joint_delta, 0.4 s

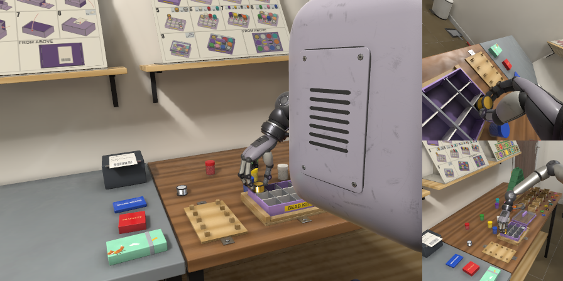R joints 112 62 43 106 -49 -36 -62, 441 -161 54, -2 0 -100, 26 97 0, 24, tips 12 20 104, 20 57 106, 6 56 106, -8 36 47. Torso joints 764. Base. Camera -136 309 367, 83 -50 -26, -53 -85 -7

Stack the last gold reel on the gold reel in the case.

R492497501496503505496507t501496500i500505500m500503500r500499500 B500500500
